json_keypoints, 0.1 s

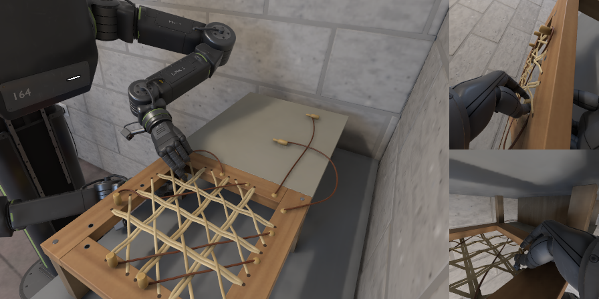R 440 31 857, 74 -12 66, 45 82 -36, 7, tips 13 25 105, 13 53 105, 5 37 62, -8 33 55, -18 32 50. L 445 38 889, 59 5 -81, -61 69 -40, 3, tips 13 -27 104, 14 -48 106, 6 -38 52, -8 -36 47, -18 -35 43. Base. Camera 731 -315 1261, -39 73 -56, 87 49 3
{"right": {"points": [350.7, 45.6, 777.9, 433.8, 19.9, 861.6, 446.0, 42.1, 852.0], "thumb": [12.7, 25.4, 104.7], "index": [12.7, 53.5, 105.3], "middle": [5.5, 36.7, 62.1], "ring": [-8.4, 33.4, 55.2], "little": [-18.3, 32.4, 49.5]}, "left": {"points": [374.3, 32.7, 985.9, 437.7, 46.4, 884.2, 451.8, 30.4, 893.5], "thumb": [12.8, -27.4, 104.4], "index": [14.0, -48.4, 105.8], "middle": [5.7, -38.0, 52.4], "ring": [-8.4, -35.9, 47.1], "little": [-18.3, -35.2, 43.0]}, "base": [0.0, 0.0, 0.000]}

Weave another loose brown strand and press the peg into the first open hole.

{"right": {"points": [350.7, 45.5, 777.9, 435.4, 22.7, 860.4, 444.4, 39.1, 853.3], "thumb": [12.7, 31.4, 104.7], "index": [13.7, 48.5, 105.3], "middle": [5.4, 36.0, 61.5], "ring": [-8.4, 33.4, 54.7], "little": [-18.1, 32.5, 49.3]}, "left": {"points": [374.4, 32.7, 985.9, 438.8, 45.3, 884.9, 450.9, 31.5, 892.9], "thumb": [13.5, -37.2, 101.5], "index": [15.3, -38.5, 102.5], "middle": [5.6, -38.1, 52.3], "ring": [-8.6, -36.1, 47.0], "little": [-17.9, -34.7, 43.4]}}
